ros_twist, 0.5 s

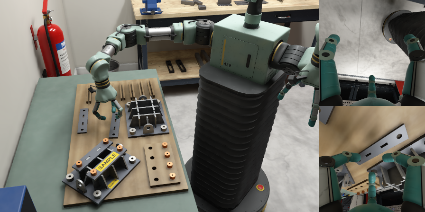R 559 -330 926, -2 19 -98, -91 40 10, 52, tips 0 -35 137, 29 17 137, -29 17 137. L 333 360 1186, 0 0 -100, 0 -100 0, 142, tips 0 82 147, 71 -41 147, -71 -41 147. Base. Camera 1208 510 1753, -61 -53 -60, -65 76 -1

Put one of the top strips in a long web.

right_twist: {linear: {x: -0.014, y: -0.005, z: 0.002}, angular: {x: 0.01, y: -0.01, z: 1.14}}
right_gripper: {position: 0.056}
right_thumb: {thumb_x: 0.000, thumb_y: 0.001, thumb_z: -0.002}
right_index: {index_x: 0.000, index_y: 0.000, index_z: 0.000}
right_middle: {middle_x: 0.000, middle_y: 0.000, middle_z: 0.000}
left_twist: {linear: {x: 0.000, y: 0.000, z: 0.000}, angular: {x: 0.00, y: 0.00, z: 0.00}}
left_gripper: {position: 0.142}
left_thumb: {thumb_x: 0.000, thumb_y: 0.000, thumb_z: 0.000}
left_index: {index_x: 0.000, index_y: 0.000, index_z: 0.000}
left_middle: {middle_x: 0.000, middle_y: 0.000, middle_z: 0.000}
cmd_vel: {linear: {x: 0.000, y: 0.000}, angular: {z: 0.000}}
